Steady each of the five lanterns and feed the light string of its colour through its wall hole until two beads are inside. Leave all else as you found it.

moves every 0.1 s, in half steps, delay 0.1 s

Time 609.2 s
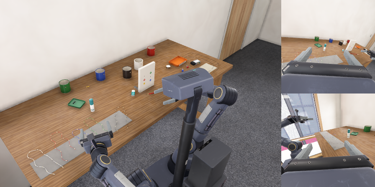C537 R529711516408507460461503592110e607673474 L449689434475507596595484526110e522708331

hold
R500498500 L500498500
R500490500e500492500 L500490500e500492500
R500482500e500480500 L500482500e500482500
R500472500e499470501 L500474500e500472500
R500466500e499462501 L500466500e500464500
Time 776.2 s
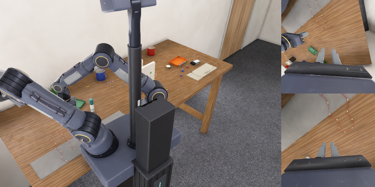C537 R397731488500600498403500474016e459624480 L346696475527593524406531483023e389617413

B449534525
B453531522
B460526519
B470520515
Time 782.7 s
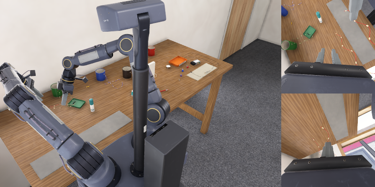C537 R400693481472591470548486413000e490613491 L367696494544587523525513404023e388636418

R527448565529444535500 L523506585504454478500
R529446565534444534500 L523510585507452478500
R532448562537444531500 L519516580507452478500
R534446561541444530500 L518524576510454478500
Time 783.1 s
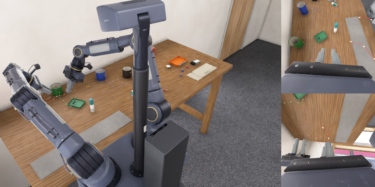C537 R405683495460588475578518441000e503611496 L372697512548578540557507418023e388642424

R535450557541448527500 L515528567512458481500
R533454551541452525500 L512530554511462485500
R531462543539458519500 L508526541509470489500
R523470531531470513500 L504518529507478493500
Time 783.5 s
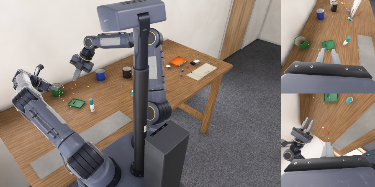C537 R412672507450585483587547483000e516609496 L375703527543569559580501440023e388645426

R516480521521480508500 L503514519506486495500
R508490509510490505500 L501506507503492497500
L500502500
hold
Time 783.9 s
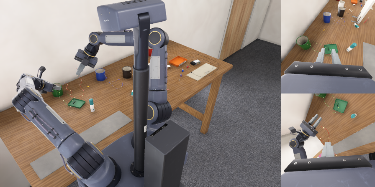C537 R415668512447584489584554506000e521608495 L375706532539564566586499449023e388646427

hold
hold
hold
hold
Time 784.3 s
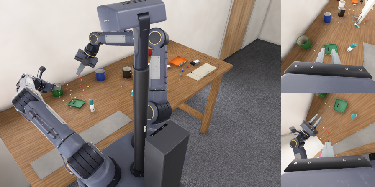C537 R415668512447584489584554505000e521608495 L375706532539565566586500450023e388645426

R502498496
hold
R500500497
hold
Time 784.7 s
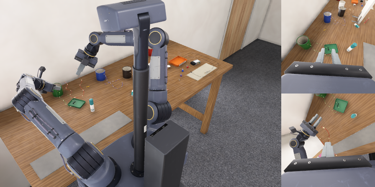C537 R415668512447584489584554505000e521608495 L375706532539565566586500450023e388645426

hold
hold
hold
hold
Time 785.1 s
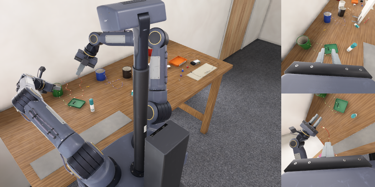C537 R415668512447584488584554505000e521608495 L375706532539565566586500450023e388645426

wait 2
B500499500
B501495500
B502490500
L503498500 B503485500
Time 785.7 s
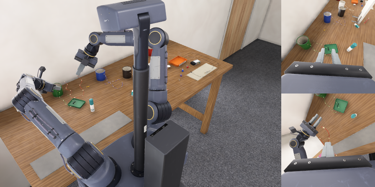C537 R415668512447584489584554505000e521608495 L375706532539564566586500450023e388645427

B504480500
B505474500
B506469500
B506463500
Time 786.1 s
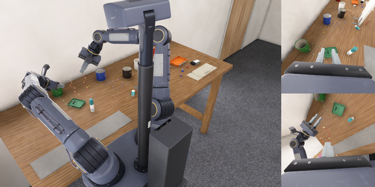C537 R420668519447584489584554505000e525608502 L380706539539564566586500450023e393645434

B507460500
B508455500
B509451499
R501498499 B510446499
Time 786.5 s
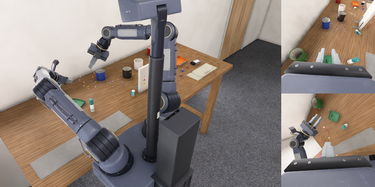C537 R430668533447584489584554505000e535608516 L390706553539564566586500450023e402645447

B511442500
B511439500
B512437500
B513433500
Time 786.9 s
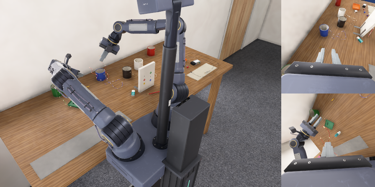C537 R443668553447584489584554505000e549608535 L404706573539565566586500449023e416645467

B513431500
B512430499
B513427499
B514427499
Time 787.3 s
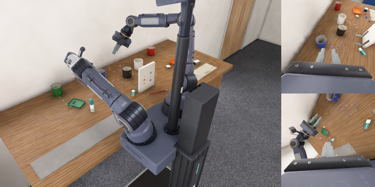C537 R460668577447584489584554505000e566608560 L421706597539564566586500449023e433645491

B515423500
B514423500
B514422500
B514424499
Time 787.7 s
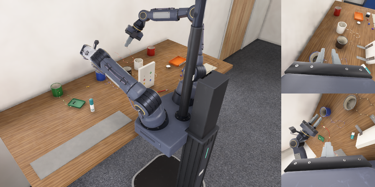C537 R479668603447584489584554505000e584608586 L439706623539564566586500449023e451645518

B514424500
B514426500
B513427500
B513428499
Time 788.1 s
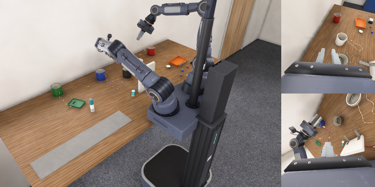C537 R497668630447584489584554505000e603608612 L458706650539565566586500449023e470645544

B513431499
B513432500
B512434500
B511438500
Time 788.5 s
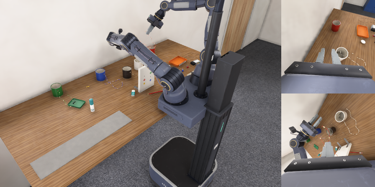C537 R515668654446584489584554505000e621608637 L475706675539565566586500449023e487645569

B511441500
B510445500
B509450499
B509454499
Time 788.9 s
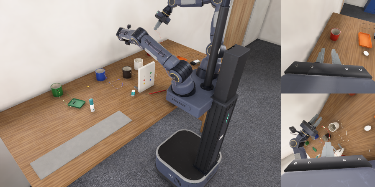C537 R530668675446584489584554505000e635608657 L490706695539565566586500449023e502645590

B508457500
B507461500
B506466500
B505472500
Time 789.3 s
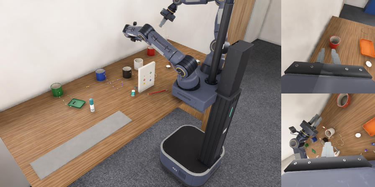C537 R540668690446584489584554505000e646608672 L501706711539565566586500449023e513645605

B504478500
B503483500
B503487500
B502493500
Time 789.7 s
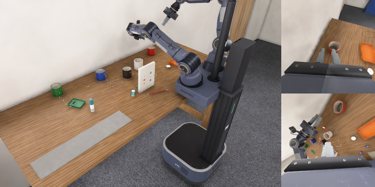C537 R546668698446584489584554505000e652608680 L507706719539565566586500449023e518645613

hold
hold
hold
hold
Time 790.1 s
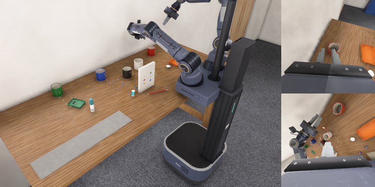C537 R547668700446584489584554505000e653608682 L508706720539565566586500449023e519645615

hold
hold
hold
hold
